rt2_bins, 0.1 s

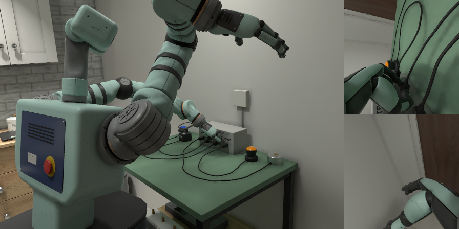R 225 -444 434, 86 -6 -51, -19 -96 -21, 81, tips 13 -10 103, 18 89 104, 3 90 105. L 651 -100 39, 54 -16 -82, 28 96 0, 4, tips 18 -27 90, 15 -49 91, 5 -37 53. Base. Camera -306 -647 424, 75 62 -22, 63 -78 -6

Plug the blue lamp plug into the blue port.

0 128 128 128 128 128 128 0 128 128 128 128 128 128 128 128 128 129 127 128 128 128 128 255 128 128 128 128 128 128 128 128 128 128 128 128
